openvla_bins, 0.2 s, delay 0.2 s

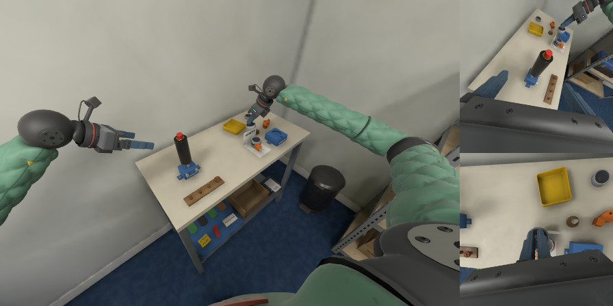R 99 -156 841, -36 49 79, 58 -55 60, 6. L -294 -42 560, 54 5 84, 79 32 -53, 110. Base. Camera 1421, 0 -72 -69

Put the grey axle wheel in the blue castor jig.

164 116 132 132 147 147 0 128 128 128 128 128 128 255 128 128 128
